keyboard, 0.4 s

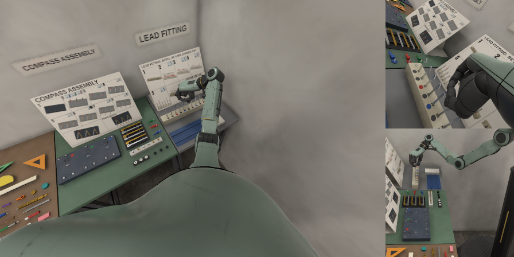R -59 619 624, -23 97 4, -92 -23 31, 0, tips 21 51 127, 26 62 130, 8 53 78, -13 51 69. Base. Head 14 56. Camera 1532, 0 83 56, 100 0 0

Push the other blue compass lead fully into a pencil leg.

> a4 f1 s2 thumb -1 -9 4 index -1 8 5 middle 0 -1 5 ring 0 -1 4
